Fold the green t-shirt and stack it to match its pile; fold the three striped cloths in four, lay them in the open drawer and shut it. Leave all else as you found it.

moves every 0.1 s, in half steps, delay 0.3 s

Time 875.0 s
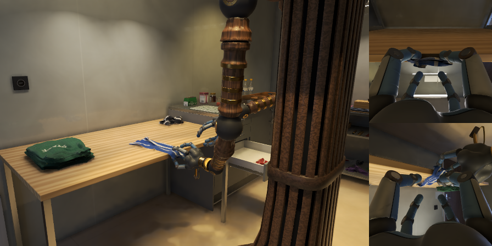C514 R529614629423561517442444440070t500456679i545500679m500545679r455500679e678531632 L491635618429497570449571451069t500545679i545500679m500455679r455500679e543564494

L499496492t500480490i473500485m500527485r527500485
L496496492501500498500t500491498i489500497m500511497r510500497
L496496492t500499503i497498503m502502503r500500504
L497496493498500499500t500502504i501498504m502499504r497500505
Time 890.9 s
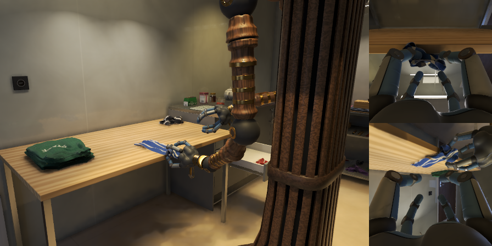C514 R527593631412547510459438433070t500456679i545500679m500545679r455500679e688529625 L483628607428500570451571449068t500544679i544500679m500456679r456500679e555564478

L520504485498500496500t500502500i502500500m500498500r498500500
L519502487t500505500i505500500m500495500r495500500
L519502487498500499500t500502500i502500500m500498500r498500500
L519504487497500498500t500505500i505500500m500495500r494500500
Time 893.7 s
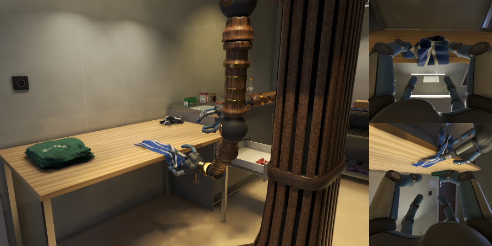C514 R527593631412547510459438433070t500456679i545500679m500545679r455500679e688529625 L489639611428497570450571451128t500574679i574500679m500426679r426500679e547564490

L484500516507500507500t500502500i503500500m500498500r498500500
L483500517507500505500
L484498513505500503500t500500499i500500499
L488494506t500494499i491500499m500509499r509500499
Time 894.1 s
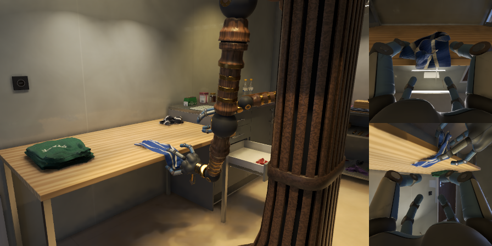C514 R527593630412547510459438433070t500456679i545500679m500545679r455500679e688529625 L486639615429490570445570455132t500576679i576500679m500424679r424500679e539563501

L494494498t500485499i478500498m500521498r521500498
L497492493t500473496i462500493m500538492r538500492
L497494493t500469494i459500490m500541489r541500489
L496494495t500477495i472500493m500528493r528500493
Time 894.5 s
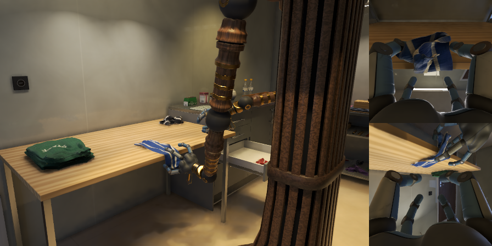C514 R527593631412547510459438433070t500456679i545500679m500545679r455500679e688529625 L483638617429486569443570457127t500574678i573500678m500427679r427500679e535560512

L497492498t500488498i489500498m500511498r511500498
L496494495t500502502i504499503m500494504r494500504
L496492495t500508505i511499506m500486507r486500507
L493492495t500517505i522498506m500475507r475500507
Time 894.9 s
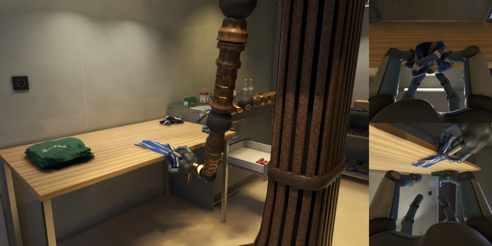C514 R527593631412547510459438433070t500456679i545500679m500545679r455500679e689529625 L482637617429486569444570456053t500541673i535501671m500468670r468500670e535561509

L496494495498500499500t500508503i514499505m500485505r485500505
L504498488495500494500t500509501i514499502m500487502r486500502
L509496480491500491500t500502501i504500501m500496501r496500501
L511492481493500493500t500506500i506500500m500494500r494500500
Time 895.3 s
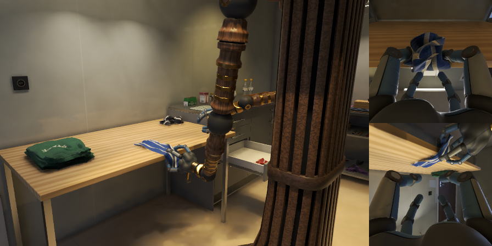C514 R527593630412547510459438433070t500456679i545500679m500545679r455500679e689529625 L481636616429486569444570456081t500552678i549500678m500451677r451500677e536562506

L508494486t500502500i501500500m500498500r498500500
L505496489498500499500t500501500
L503498490t500497500i497500500m500503500r503500500
L501498491t500495499i492500498m500507499r507500499
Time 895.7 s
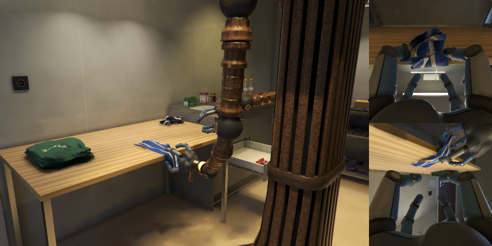C514 R527593630412547510459438433070t500456679i545500679m500545679r455500679e688529625 L483636613428494570448571452093t500557679i557500679m500444679r444500679e543564494

L500496493500502497500t500485496i478500494m500522494r522500494
L500496493t500474491i463500486m500537486r537500486
L499496492t500469488i458500481m500542481r542500481
L497494493498498499500t500478492i471500488m500528488r528500488
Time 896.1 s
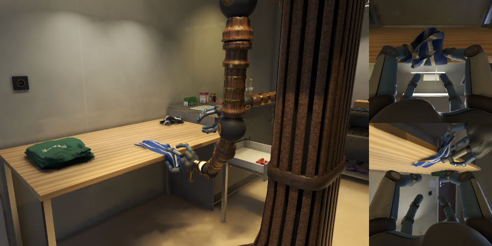C514 R527593631412547510459438433070t500456679i545500679m500545679r455500679e688529625 L483635612429495570448571452088t500554678i553500678m500447678r447500678e545564491

L497496493t500491498i489500497m500511497r511500497
L499496494t500504504i505499505m501494506r494500506
L499496494t500513509i518499511m502481512r479500513
L499494494t500520509i528499512m501472513r470500514
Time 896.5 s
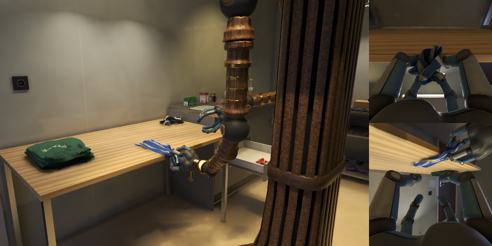C514 R527593631412547510459438433070t500456679i545500679m500545679r455500679e688529625 L483635611428497570449571451017t500523667i514501664m499486663r488500662e548565488

L499494494t500514507i522500510m500478510r477500510
L499496494i513500505r487500505
L497496493t500499501i502500502m500498502r498500502
L497496493t500495498i493500498m500507498r507500498
